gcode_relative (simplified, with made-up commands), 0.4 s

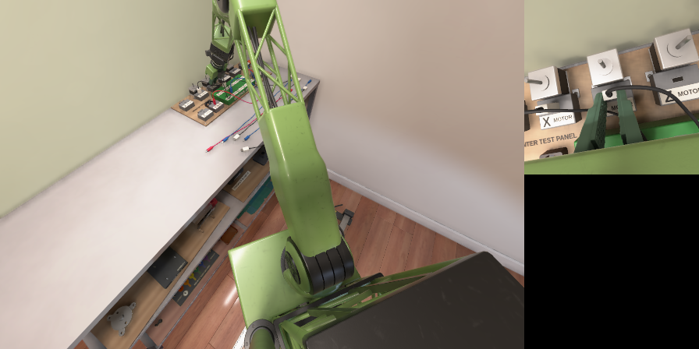R 1067 87 41, 41 29 -86, 59 -81 1, 17. Base. Head -20 55. Camera 8 171 632, 53 -19 -82, -34 -94 0

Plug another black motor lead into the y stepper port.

G91 G1 X0.0 Y0.0 Z0.0 A0.0 B0.0 C0.0 S27.0
